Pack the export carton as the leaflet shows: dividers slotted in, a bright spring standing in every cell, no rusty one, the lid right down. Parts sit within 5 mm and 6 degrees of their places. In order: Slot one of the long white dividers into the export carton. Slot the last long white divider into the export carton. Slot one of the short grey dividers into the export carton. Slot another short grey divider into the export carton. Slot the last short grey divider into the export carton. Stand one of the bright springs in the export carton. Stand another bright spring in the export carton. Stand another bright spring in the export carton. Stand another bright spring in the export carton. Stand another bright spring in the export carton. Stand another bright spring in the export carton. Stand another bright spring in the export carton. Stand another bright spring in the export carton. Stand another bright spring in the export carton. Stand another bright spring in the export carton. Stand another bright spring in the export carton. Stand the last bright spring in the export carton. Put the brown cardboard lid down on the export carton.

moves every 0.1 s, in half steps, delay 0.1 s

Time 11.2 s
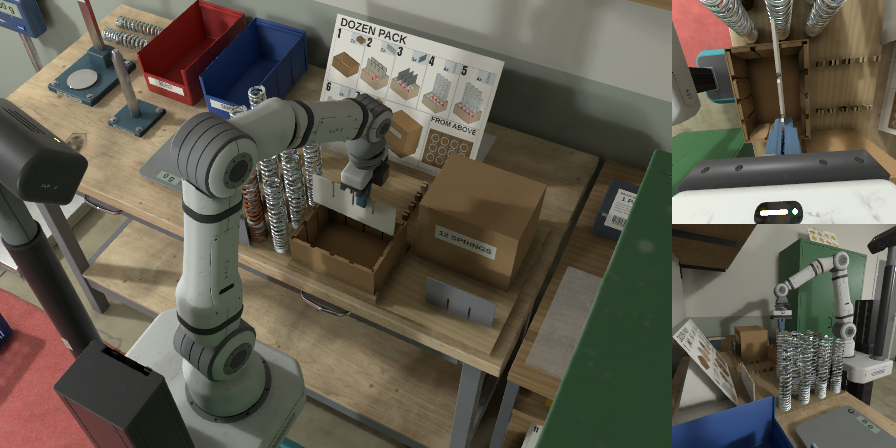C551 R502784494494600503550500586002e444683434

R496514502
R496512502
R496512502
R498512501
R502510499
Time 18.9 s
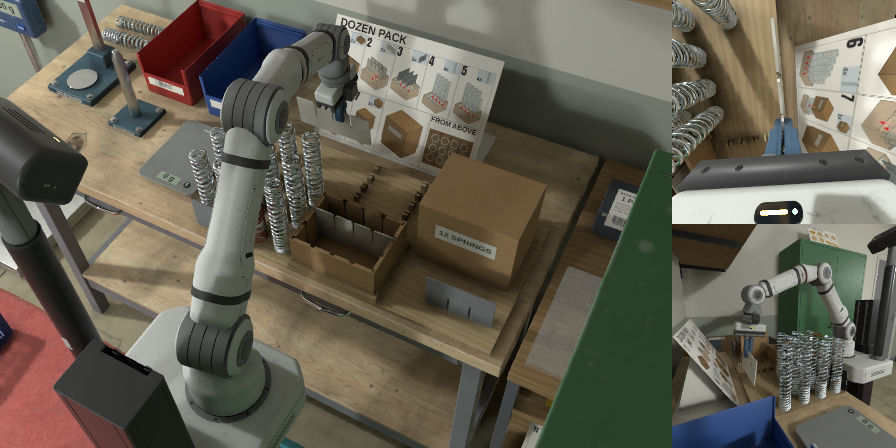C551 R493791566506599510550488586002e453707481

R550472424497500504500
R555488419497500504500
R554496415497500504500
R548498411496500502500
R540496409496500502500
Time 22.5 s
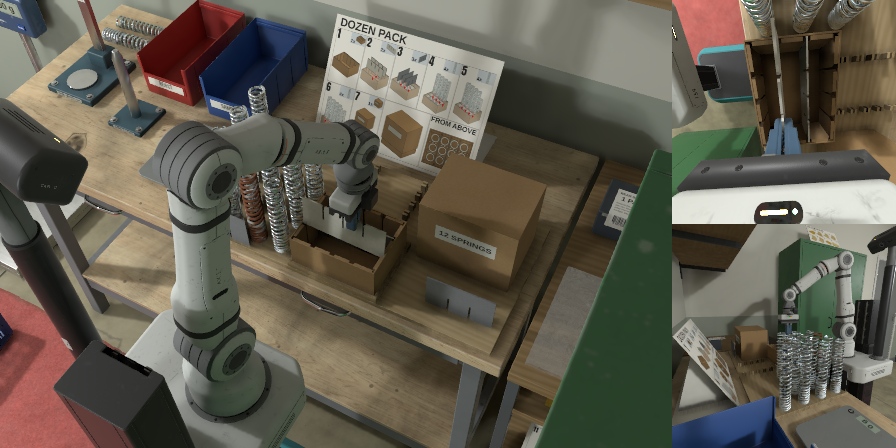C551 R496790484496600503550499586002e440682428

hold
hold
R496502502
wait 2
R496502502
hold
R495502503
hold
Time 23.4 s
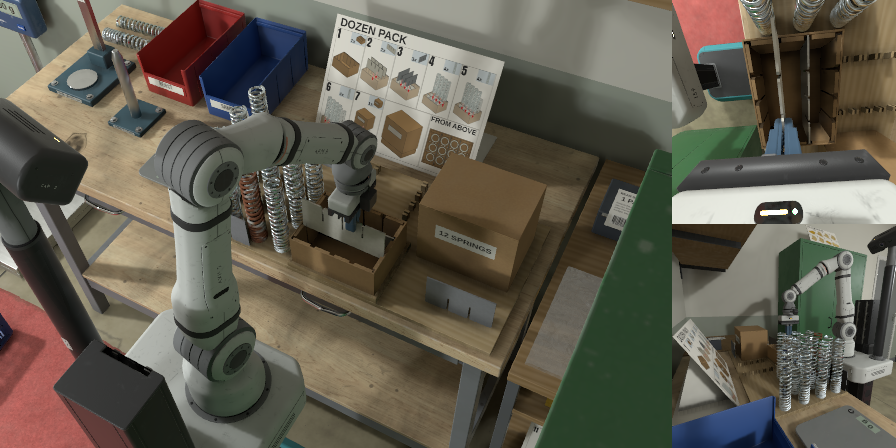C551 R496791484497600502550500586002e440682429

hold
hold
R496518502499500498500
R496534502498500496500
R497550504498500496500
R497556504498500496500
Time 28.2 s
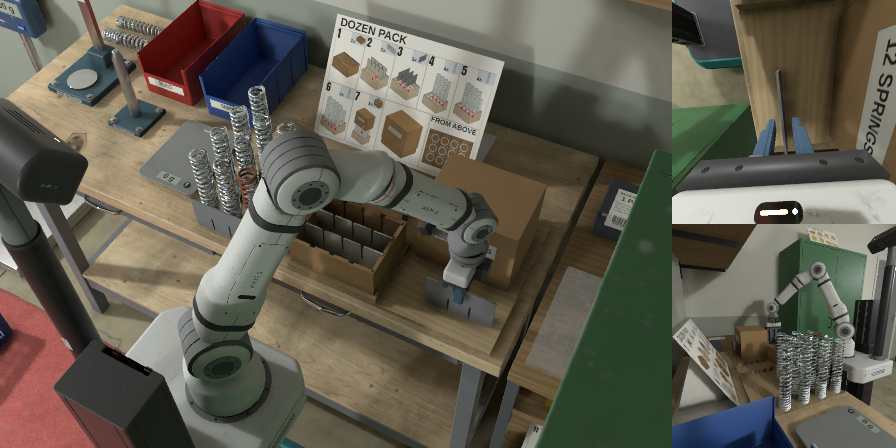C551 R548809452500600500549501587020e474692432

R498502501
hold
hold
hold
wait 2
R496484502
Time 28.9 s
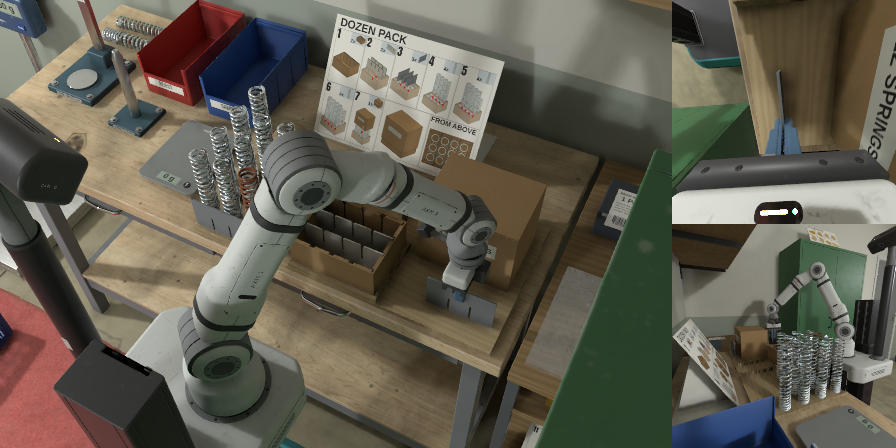C551 R548810452500600499549500587002e474693433

R496462502
R496434502
R495418503501504502500
R485422510503518501500
R470438520503530501500
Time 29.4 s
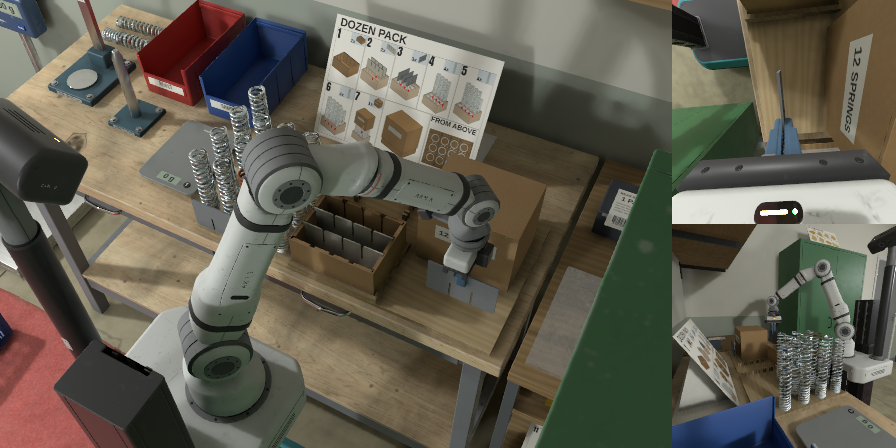C551 R547795452500600500552500585002e468689430

R457454530503536501500
R447466537501536502500
R444476539501536502500
R440482541503538501500
R440484541503538501500
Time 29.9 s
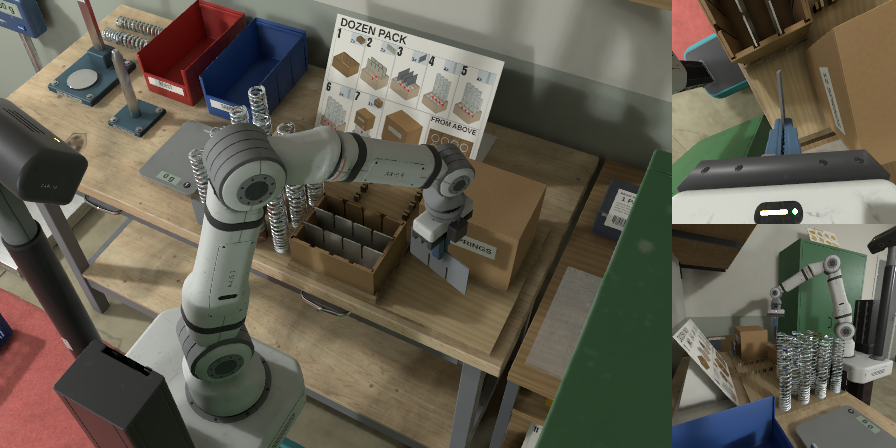C551 R535784461500600502577499564002e455685429

R440486541503536501500
R438490542503536501500
R438490542504538503500
R438490542504538503500
R440490541503536501500
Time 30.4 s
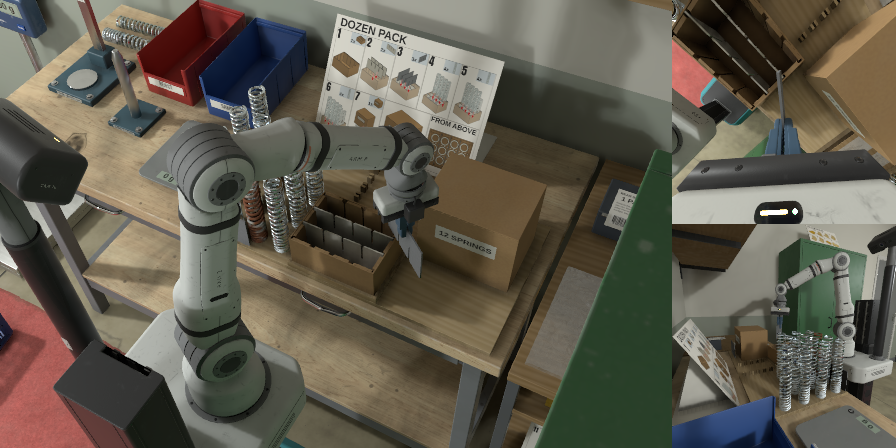C551 R519780472501600505594498533002e444683427

R438492542503536501500
R438492542503538501500
R438492542504538503500
R439492543504536503500
R439496543501536502500
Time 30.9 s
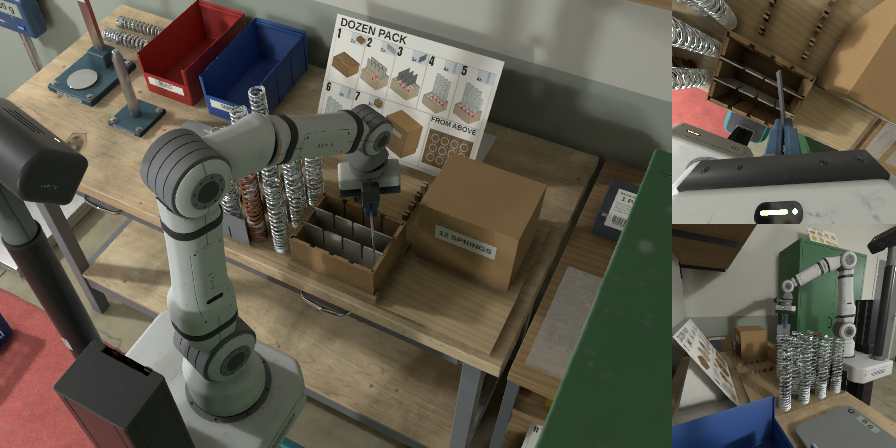C551 R504777483502600507600498499002e436682423

R438500542501536502500
R438502542504538503500
R440508541504538503500
R445520538503536501500
R454530533503532501500
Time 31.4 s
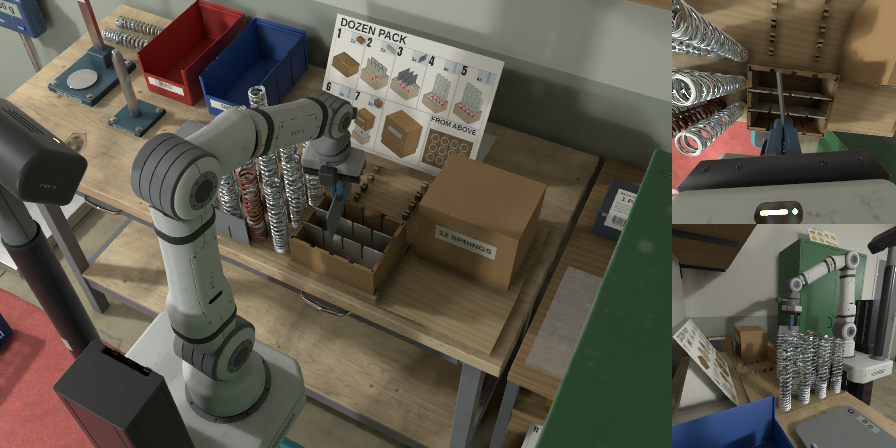C551 R488778494504600507594499465002e433681422

R470530520503524501500
R485526510501516502500
R493516504501508502500
R496508502
hold
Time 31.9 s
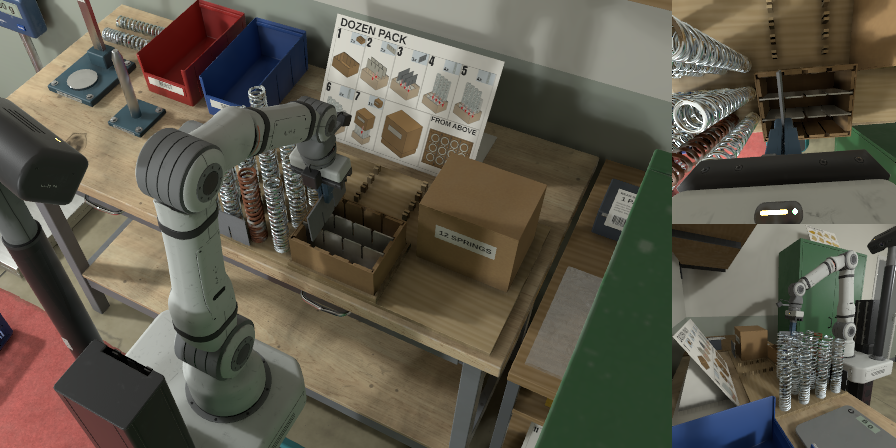C551 R483784497504600508587500450002e434682425

hold
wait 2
R497504504
R497508504
R497512504
R496514502
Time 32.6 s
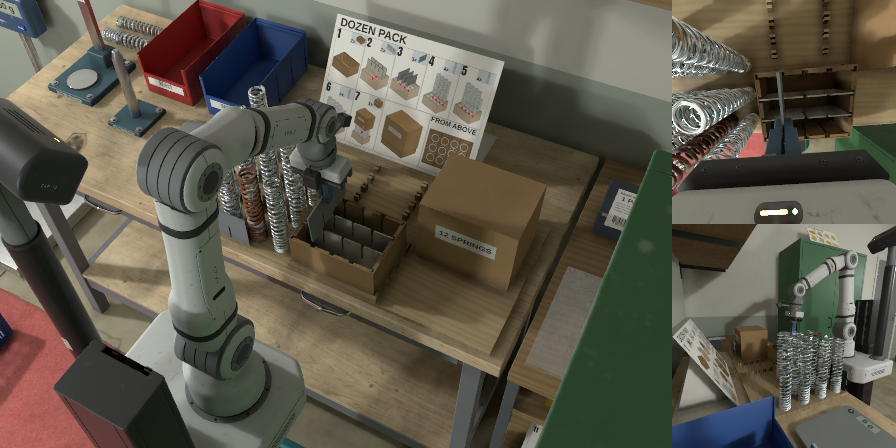C551 R483784497504600508587500450002e434682425

R496514502
R496514502
R496512500
R495510498
R494508497
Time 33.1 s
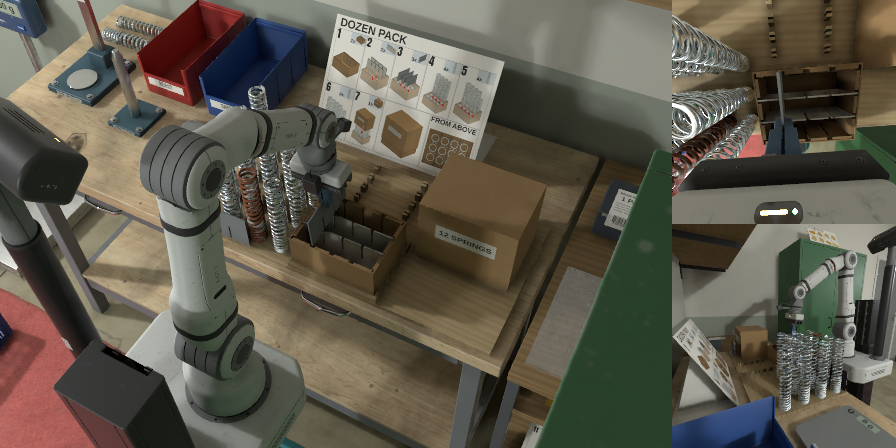C551 R483787497504600508587500450002e435682426

R496508500497502499500
R498510501
R500512504496500502500
R498514505495500503500
R499514507495500503500
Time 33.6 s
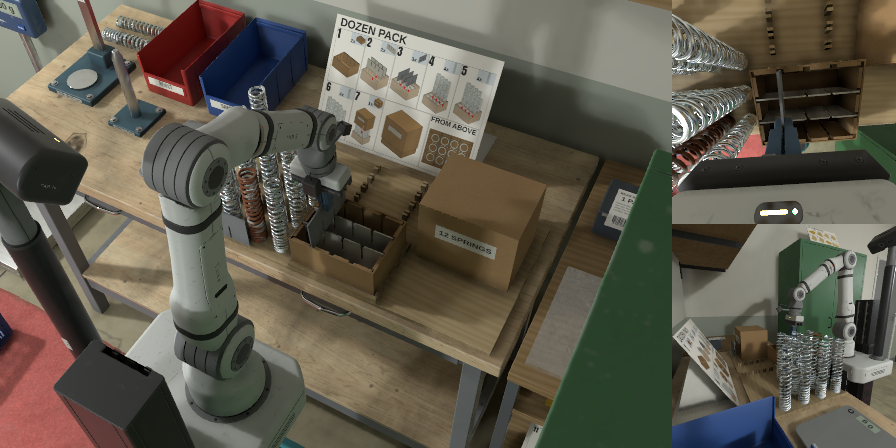C551 R483789497504600506586500450002e436682427

R498510505
R498504501498500501500
hold
hold
R497504504
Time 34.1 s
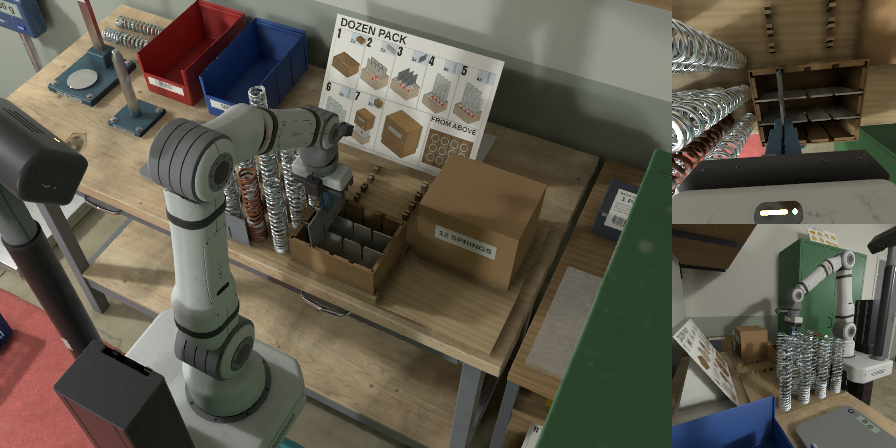C551 R483791497502600504586500450002e437682430

hold
hold
R497514504498500501500
R497526504
R500538504496500502500
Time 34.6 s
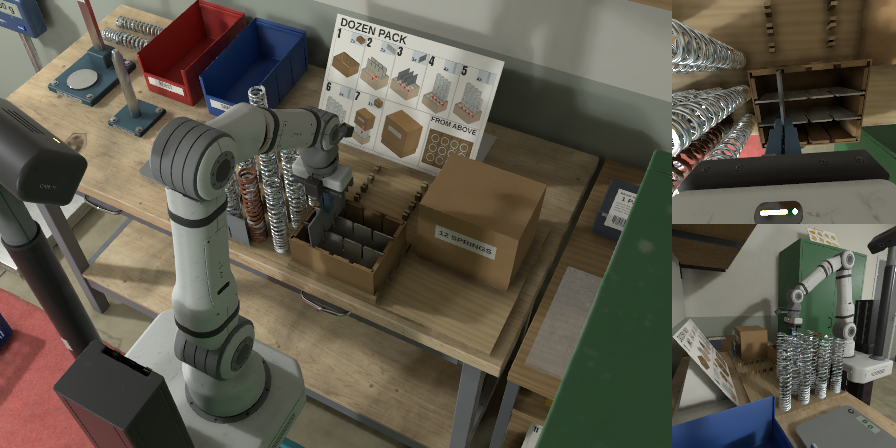C551 R483793498502600503586500450002e438682431

R500544504495500503500
R499550503
R497550504498500501500
R496544502
R496536502
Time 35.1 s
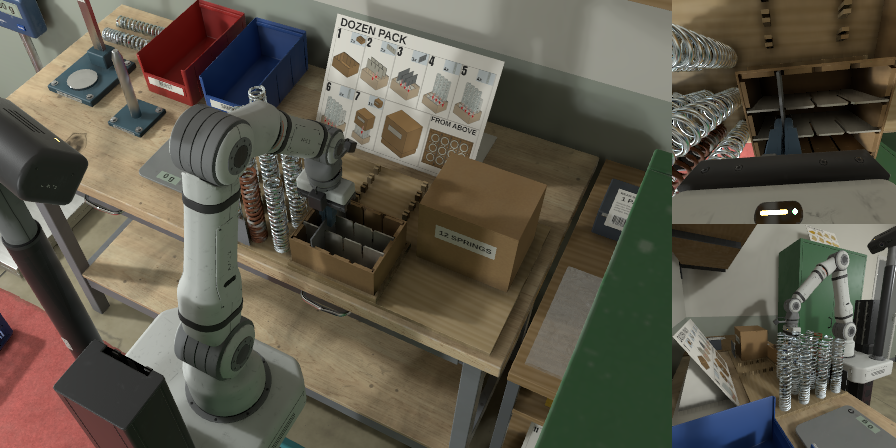C551 R483804498500600501586500450002e443684439

R498526501
R498516501498500501512
R499510503
R497506504
hold
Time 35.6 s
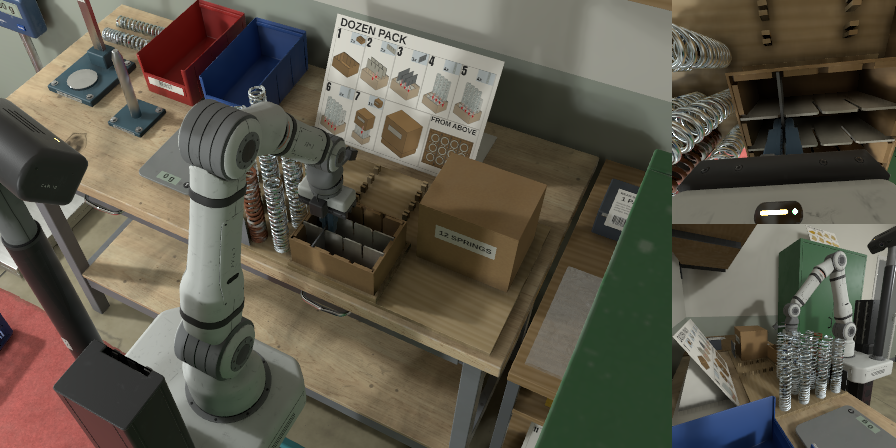C551 R484809498500600500586500450009e445686443

hold
hold
hold
hold
R498486501
R498466501
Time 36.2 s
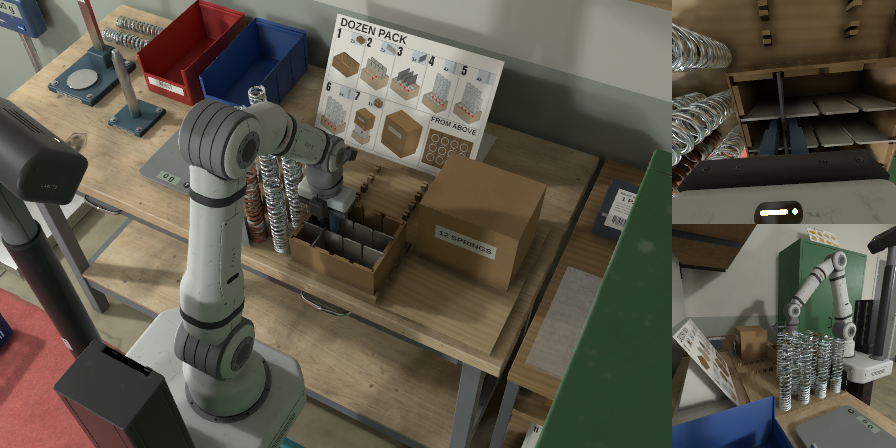C551 R484809498500600500586500450014e445686444

R495440498502504499500
R489426497502512499500
R474430485500522500500
R456444471500532500500
R443460460500536500500
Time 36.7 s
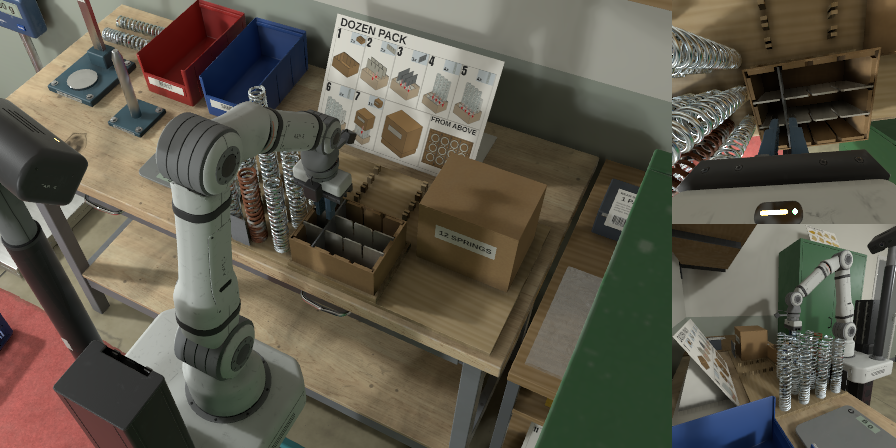C551 R481794496500600501582500442014e438683432

R437472454501536502500
R434482451501536502500
R432486452501536502500
R429488456501536502500
R427488460501536502500
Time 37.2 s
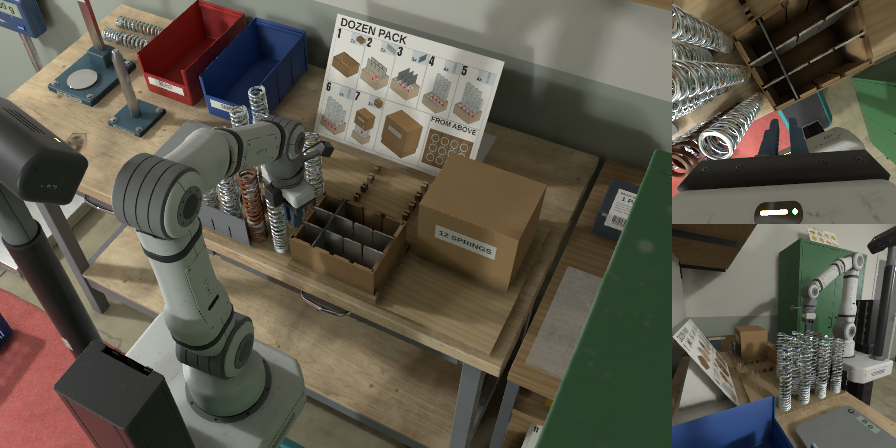C551 R465785484500600502558502418014e427682411

R422486471501536502500
R420482486501536502500
R420478506501534502500
R424474527501534502500
R430474544501536502500
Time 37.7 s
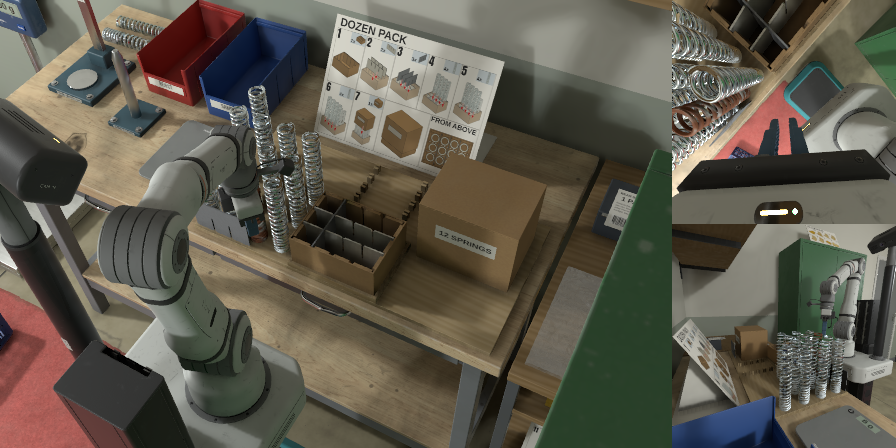C551 R445780478501600504528504404014e427684394

R438474558501536502500
R447476567501536502500
R452478573502536504500
R456484575502536504500
R456494575501536502500
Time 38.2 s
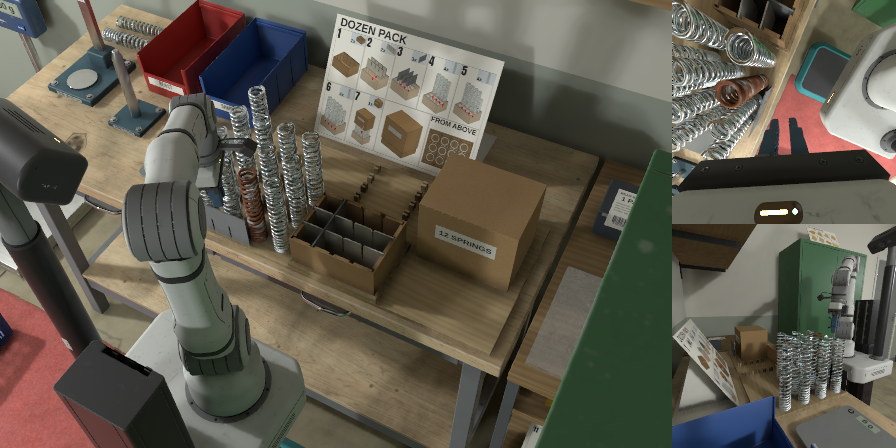C551 R430773492502600505494505400014e432682405

R457510573503536501500
R460528566503536501500
R472550549503534501500
R481562533503530501503
R489554517501524502500
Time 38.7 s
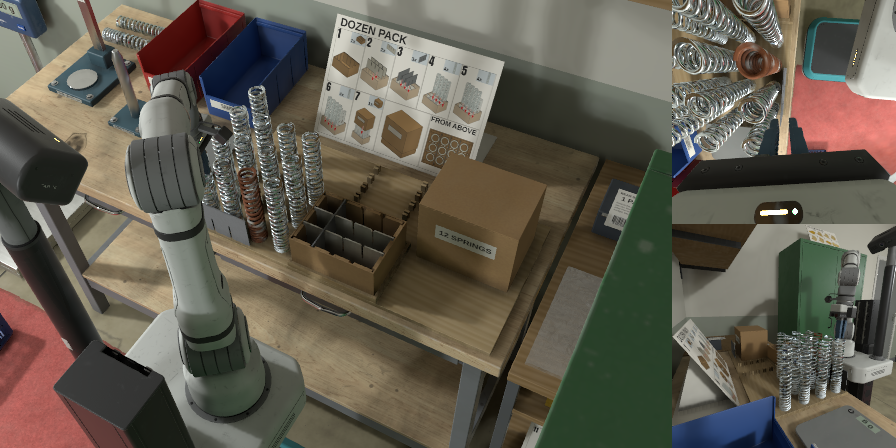C551 R420777510504600506462506408014e429682425

R495536507501516502500
R497520504
hold
hold
hold
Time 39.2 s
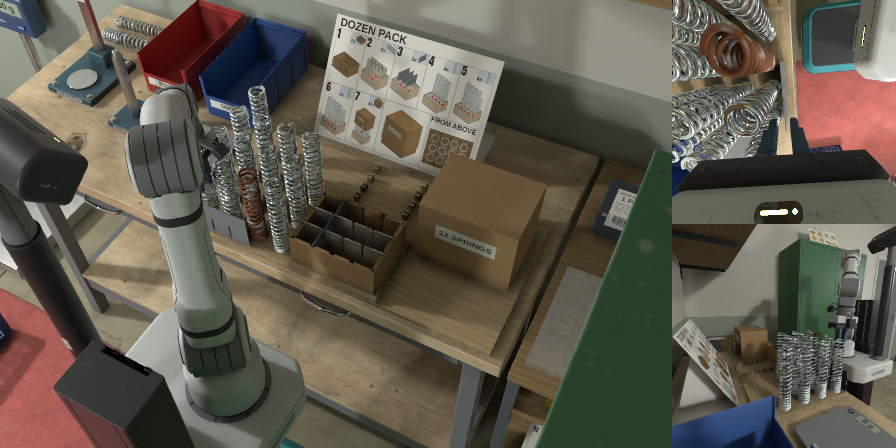C551 R419785512503600506450507414017e428682431

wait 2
R497504499499494498500
R497504495495486496500
R496504493491478496500
R496506493491474496500
R497508490490470494500
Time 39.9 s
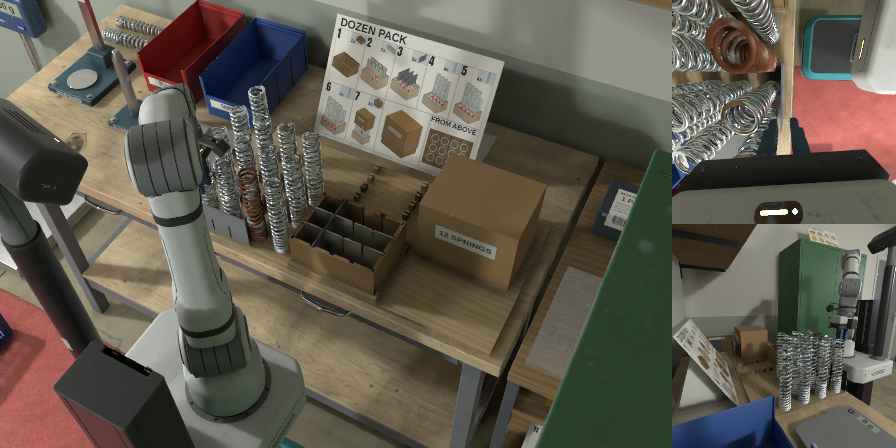C551 R419786510505600502461504408017e428682432

R498508488487466493500
R496508488487464493500
R497508490488464495500
R499506489488466495500
R499506489487466493500
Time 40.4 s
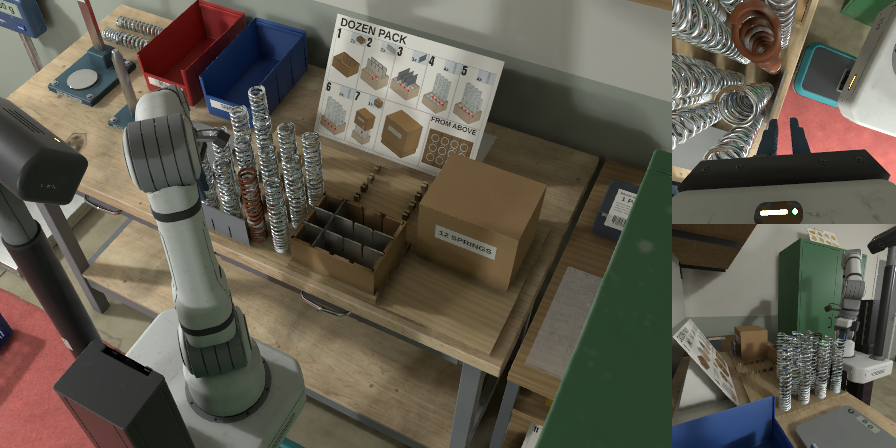C551 R419787507511599494492495400017e426683435

R497508490487466493500
R498508492489466492500
R499508489489464492500
R499508489487464493500
R500508491487466493500
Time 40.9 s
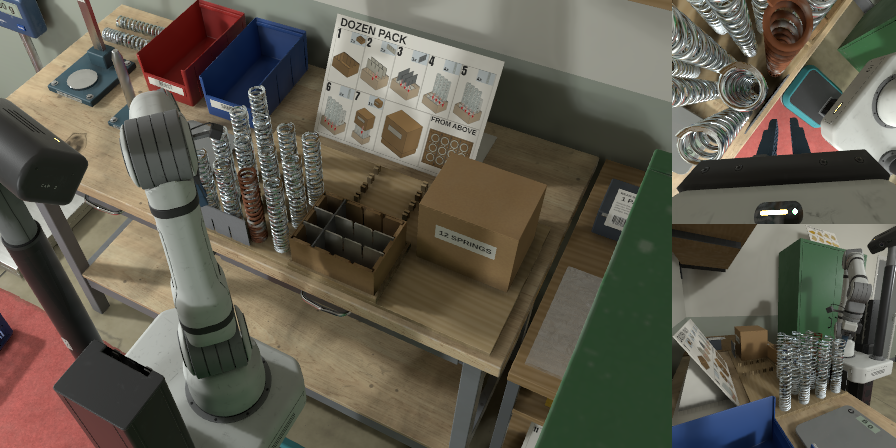C551 R419789503520597489525484404017e425683437

R500508491488466495500
R500508491488466495500
R502508490487466493500
R501508493487466493500
R501508493489464492500
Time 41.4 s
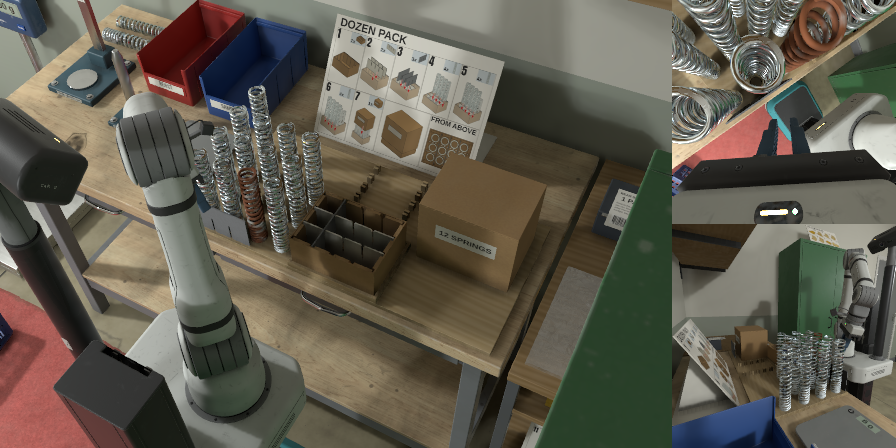C551 R420790501530594486552472420017e423684439

R502510492489464492500
R503510494487466493500
R504510495488466495500
R504510495488466495500
R504508495489466492500
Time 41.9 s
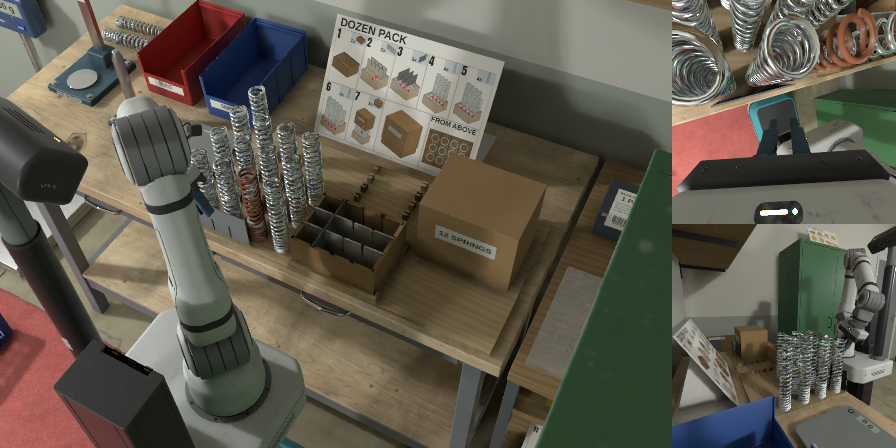C551 R421792498539591488573461444017e422684439

R506510499489466492500
R507510501487464493500
R510510502487464493500
R509508504488466495500
R510508506488466495500
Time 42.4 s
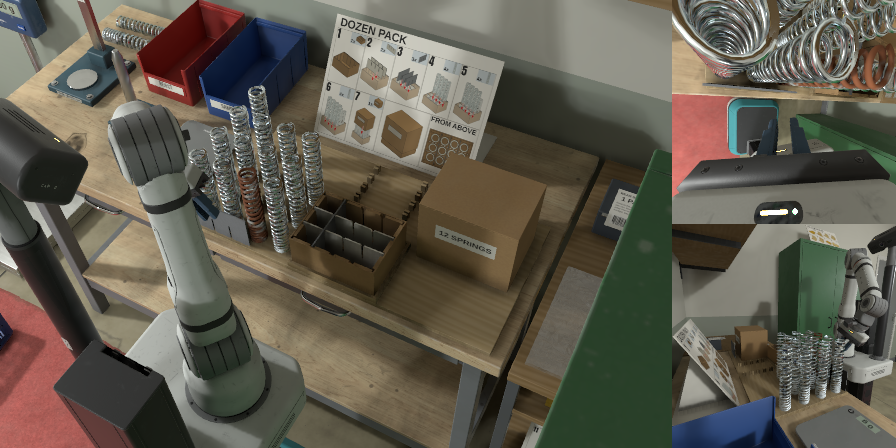C551 R424794498548587492584451476017e420684440

R510506506489466492500
R510506506489466492500
R509506509487464493500
R509506509488464495500
R507508510490466494500
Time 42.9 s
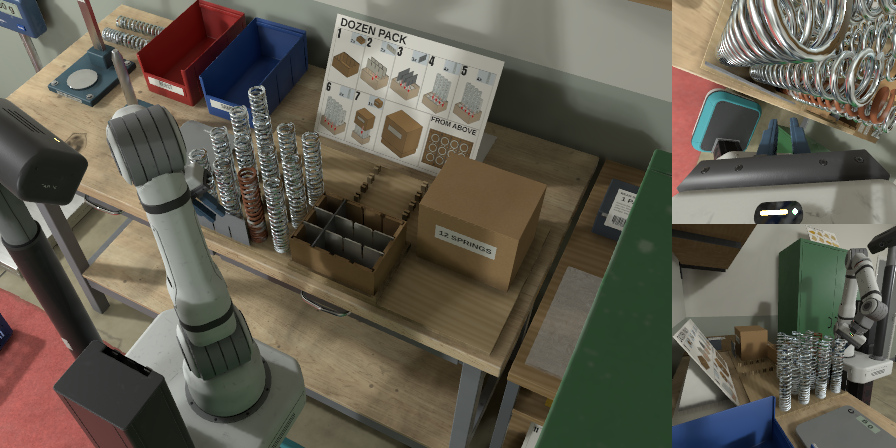C551 R427795499555584500583446510017e420684440

R507508510489466492500
R507508510487464493500
R509508509487466493500
R508508507490466494500
R506508511490464494500
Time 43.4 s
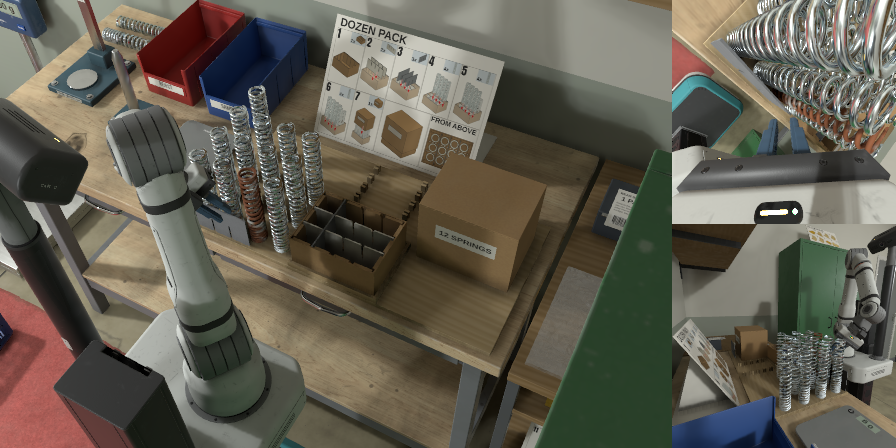C551 R430797501558581509572444541017e420684440

R505508509487464493500
R506510508487466493500
R505510509490468494500
R504512507490470494500
R506520508493476495500
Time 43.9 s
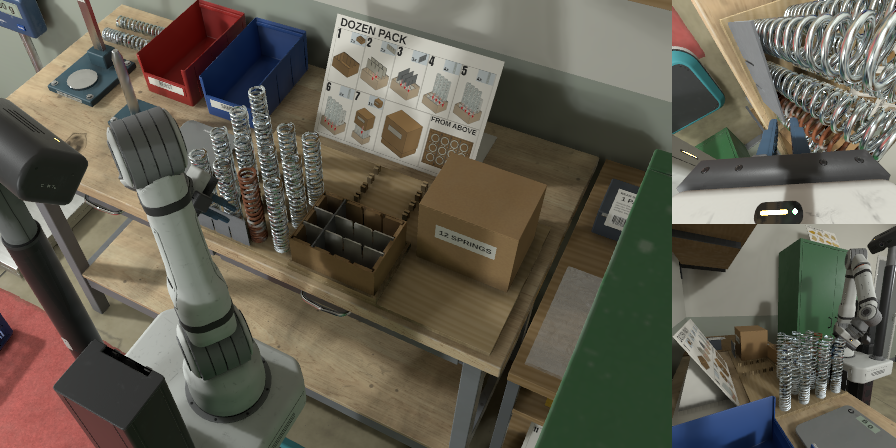C551 R432799503558579519551446567017e420684439

R509530509496486497500
R506536508497494499500
R503534505
R501522502
R498510501
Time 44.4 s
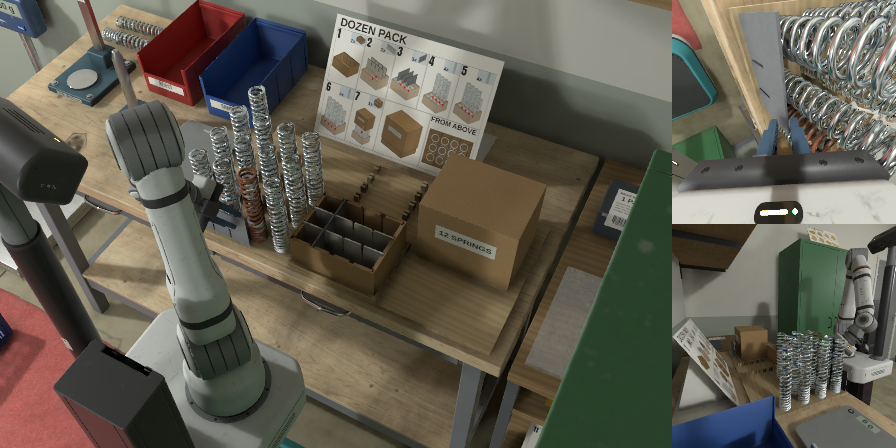C551 R434806504557579522543448574017e418685444

R496506497
R493508495
R491512491
R491514487
R488516486
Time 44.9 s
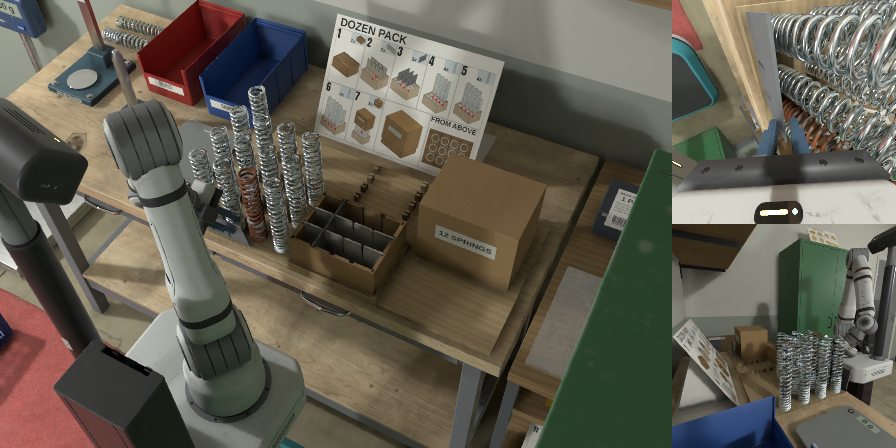C551 R433808502557579522544448573017e417686445

R486518482
R486518482
R487514484500500500483
R492510493
hold
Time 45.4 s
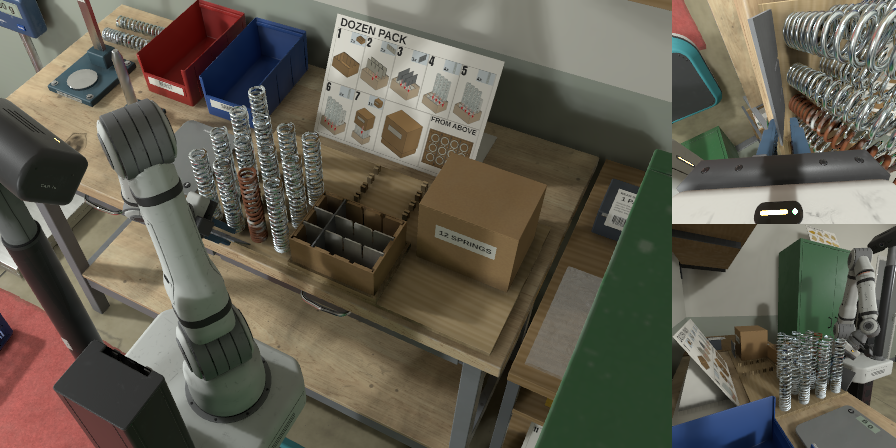C551 R430812497557579522544448573013e415686446

R499504503
hold
hold
hold
hold
R497486499
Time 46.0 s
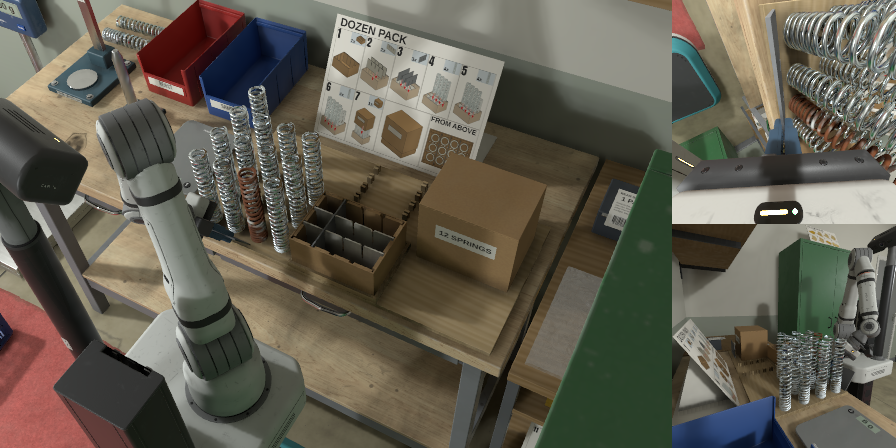C551 R430812498558578523543447573002e414687446

R497464499
R500434500
R502414499
R507412483501504502500
R517422464499510503500
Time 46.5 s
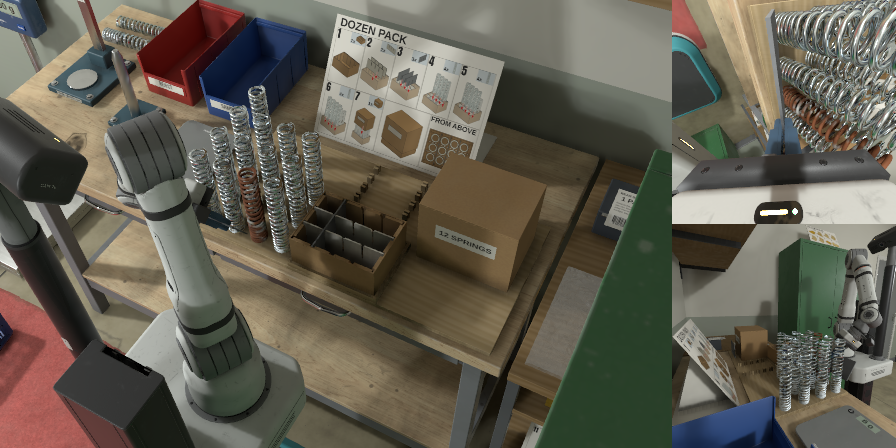C551 R430798497557579522544448573002e422683433

R525444448499520507500
R528464442497530511500
R530478437498536513500
R531486434498536513500
R530488432499536514500
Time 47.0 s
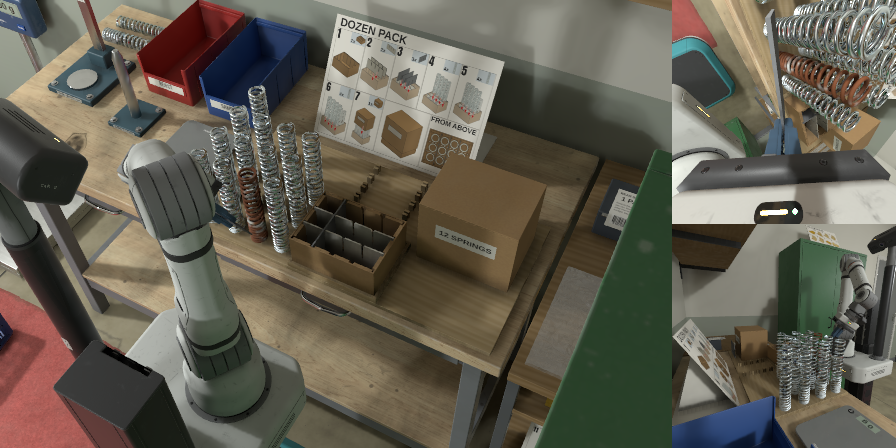C551 R437784483553584511562453563002e434682411

R531486434497536515500
R529486435496536514500
R529486435498536513500
R532484440498534513500
R539480450499534514500
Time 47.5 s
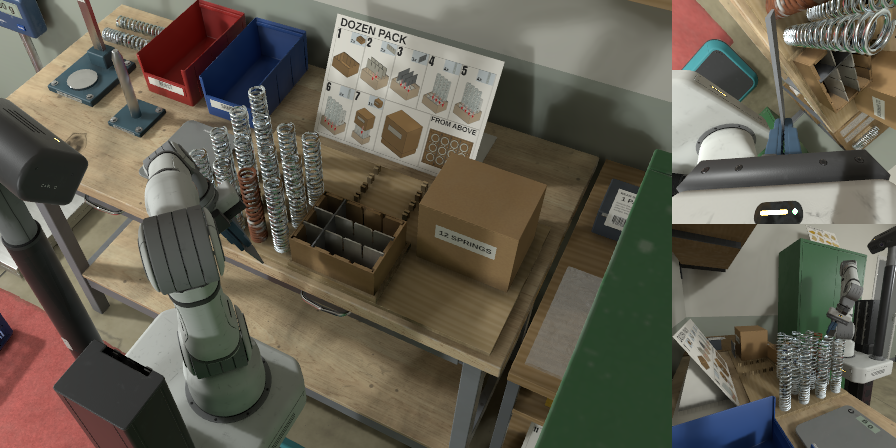C551 R445780465542590494585463538002e438685391

R547474469499536514500
R552468491498536513500
R552468513497534511500
R550470530498534513500
R548472540498534513500
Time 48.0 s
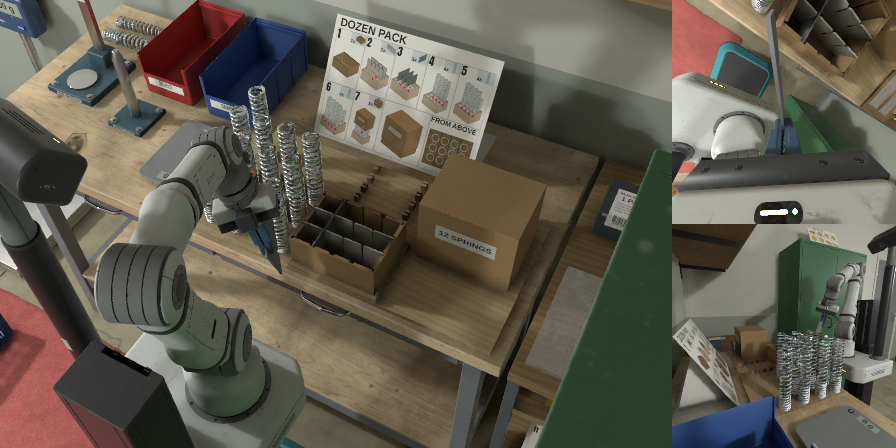C551 R458772458525595481597476509002e425687384

R548472545498534513500
R547472545498536513500
R546472544498536513500
R546472544498534513500
R546474544500534513500
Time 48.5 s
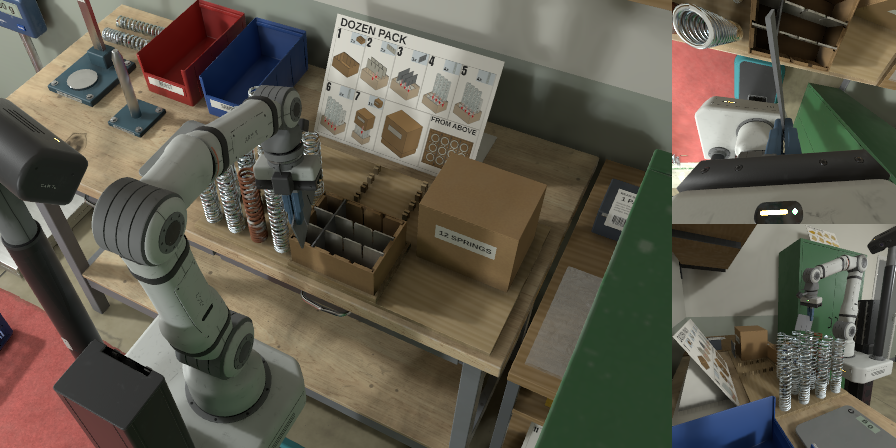C551 R472764468505597474597489477002e424682406

R545484546500534513500
R545500546498532513500
R539540540498522508500
R528578528
R512596514
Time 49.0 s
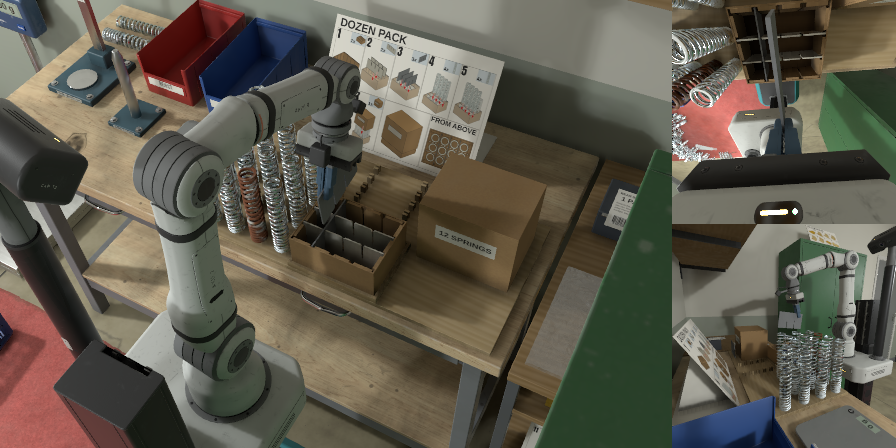C551 R485763479486596475587500450002e435682424

R503596505502500499500
R499576503
R497550504
R496526502
hold
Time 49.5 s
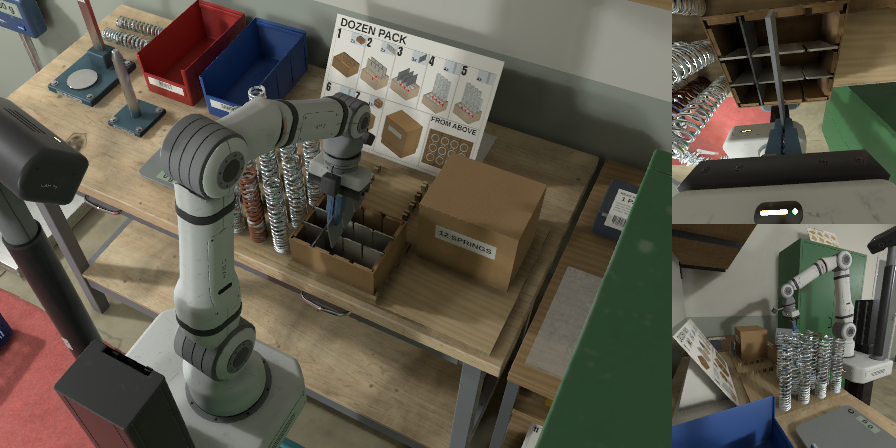C551 R487783481485596475586500450002e441683433

hold
hold
R497502504
R498506505
R498510508
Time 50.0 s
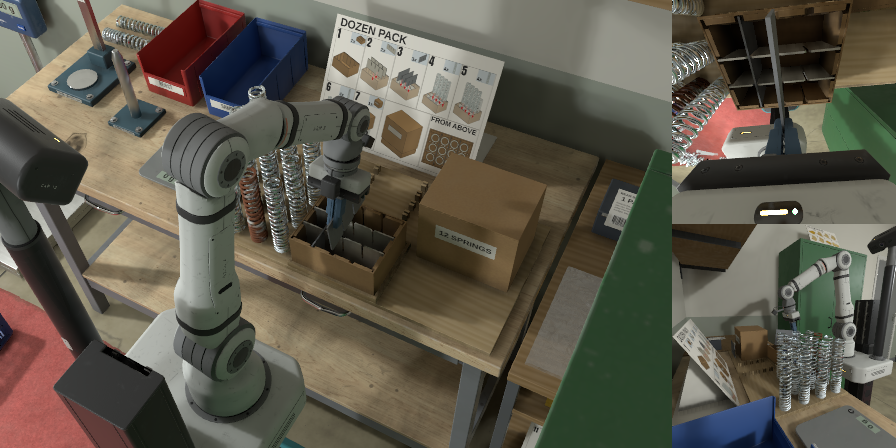C551 R487784481486596475586500450002e442683433

R498512505
R497512504
R498514501
R496514502
R496512500
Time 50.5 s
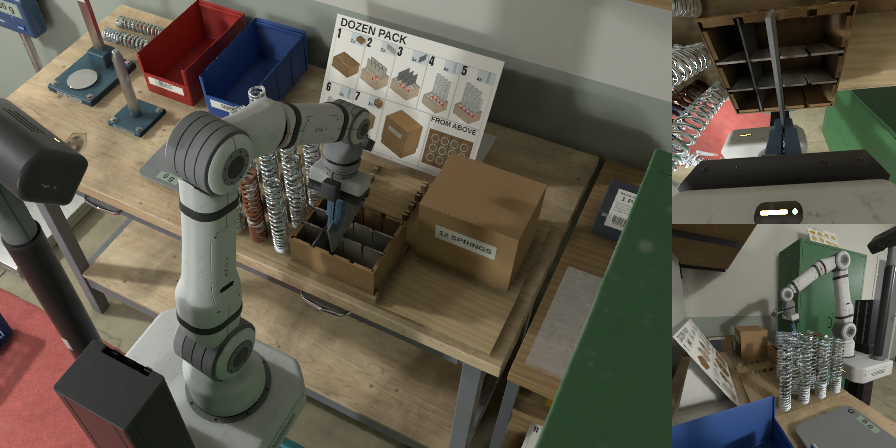C551 R487787481485596475586500450002e443683435

R495508498
R496508497
R497508499498500501500
R498510501496500502500
R498510505496500502500
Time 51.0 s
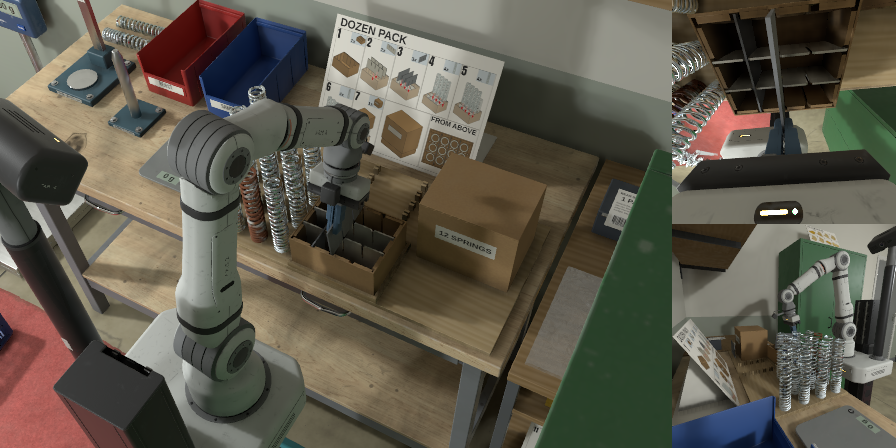C551 R487789481485596474586500450002e443684435

R498510505496500502500
R500510504495500503500
R500508504
hold
hold
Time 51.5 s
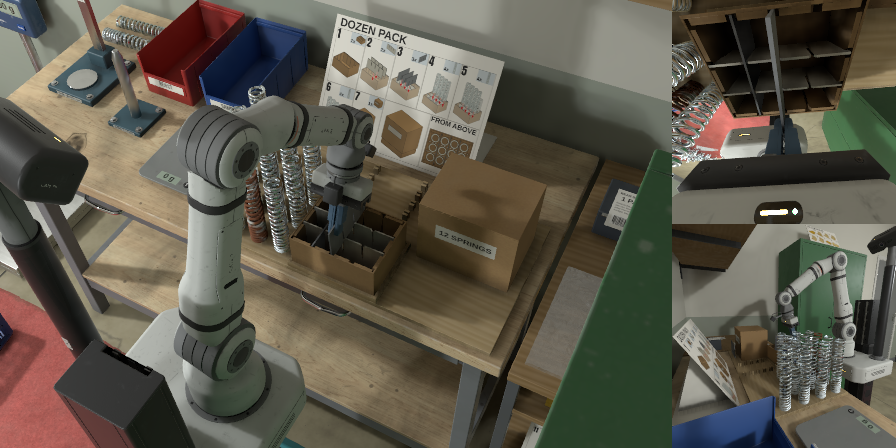C551 R487791481483594471586500450002e446685439

hold
R497518504498500501500
R497534504496500502500
R500548504495500503500
R501556506496500502500
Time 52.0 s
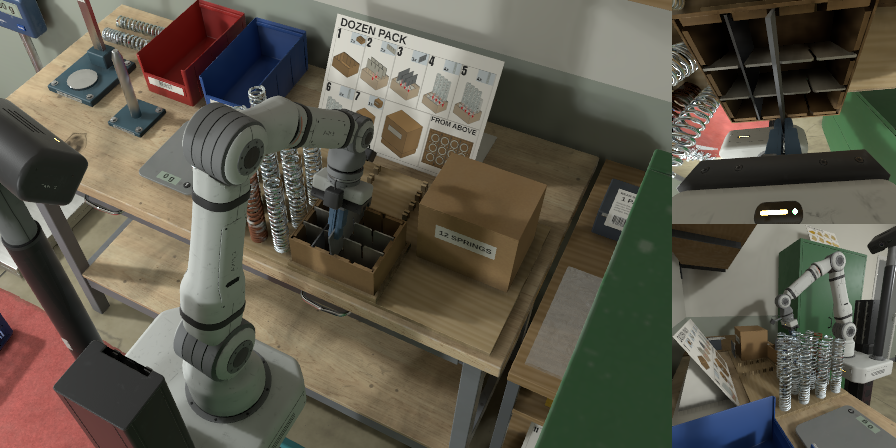C551 R487795482482594470586500450002e447685441

R500558504498500501500
R497554504
R497538504
R499522503498500501512
R499512503
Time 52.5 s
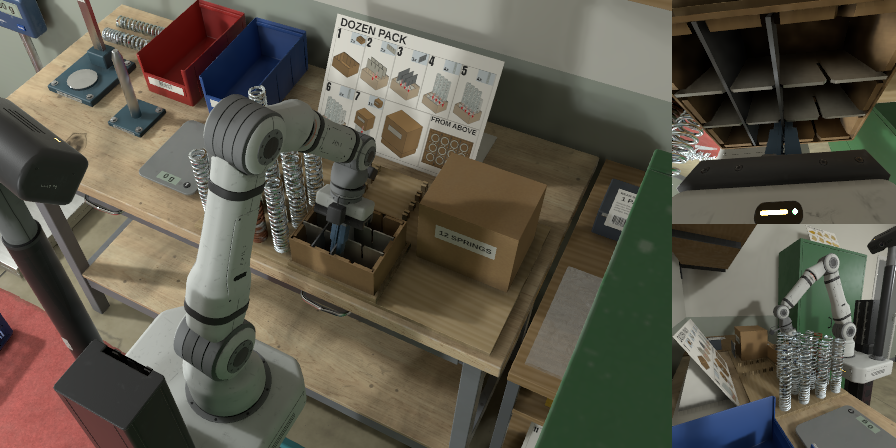C551 R487808482481593468586500450002e453689449

R496508502
R496504502
hold
hold
hold
hold
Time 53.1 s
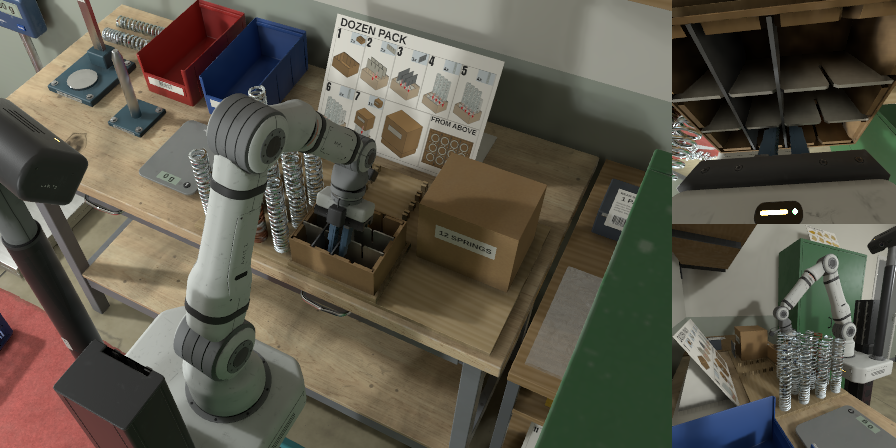C551 R487809482481593468586500450014e454690450

R498482501
R498460501499500498504
R498432501501500497500
R505414504504500498514
R523408513507500496500
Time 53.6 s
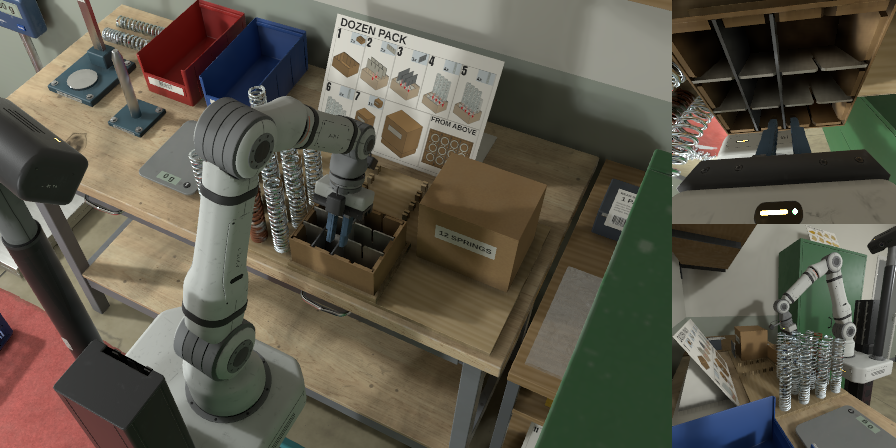C551 R488798482482593468586500450023e451687445

R544414520509500495511
R568432530509500495500
R587452536509500495511
R598474541510500493500
R601488542510500493511
